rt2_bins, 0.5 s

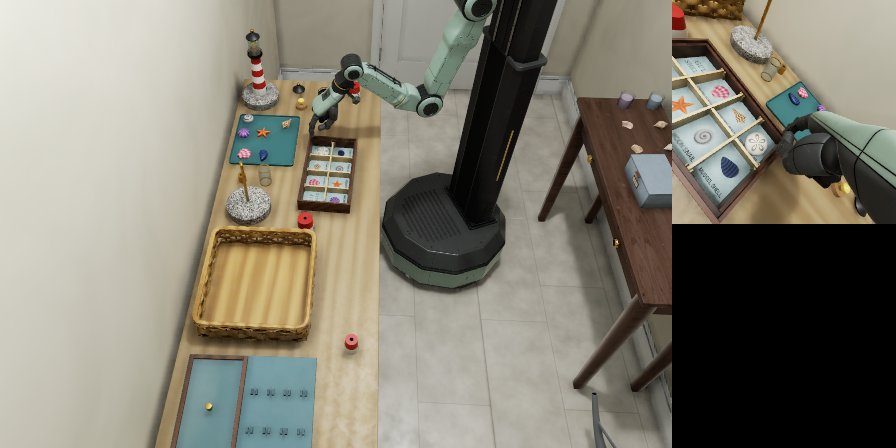R 543 -64 94, -21 -4 -98, 96 -19 -20, 0, tips 41 93 113, 37 132 145, 7 48 77, -13 45 71. Base. Camera 1041 1440 1522, -20 -59 -79, -94 33 0

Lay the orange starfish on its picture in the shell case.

0 128 128 135 128 128 128 255 128 128 128 128 128 128 128 128 128 128 128 128 128 128 128
